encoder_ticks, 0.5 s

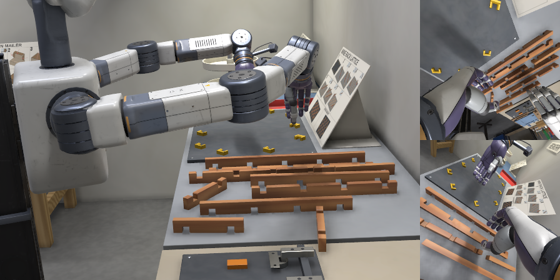R joints 95 14 -86 59 -72 64 151, 663 27 177, 1 0 -100, 33 94 0, 38, tips 15 20 125, 21 73 125, 4 73 125, -12 74 122, -27 76 110. L joints 95 41 -92 54 132 -92 89, 630 217 198, -25 -94 -22, -10 -21 97, 42, tips 15 -18 125, 21 -75 126, 4 -75 125, -12 -76 122, -28 -78 109. Torso joints 650. Base. Camera -3 -1363 598, 28 91 -30, 95 -31 -6
3131,2208,1070,2718,1234,2771,3769,38,15,20,125,21,73,125,4,73,125,-12,74,122,-27,76,110,3129,2518,1002,2663,3555,996,3057,42,15,-18,125,21,-75,126,4,-75,125,-12,-76,122,-28,-78,109,650,0,0,2048

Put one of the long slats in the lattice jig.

3092,2120,1073,2571,1239,2764,3687,38,15,20,125,21,73,125,4,73,125,-12,74,122,-27,76,110,3129,2517,1002,2663,3555,996,3058,42,15,-18,125,21,-75,126,4,-75,125,-12,-76,122,-28,-78,109,650,0,0,2048
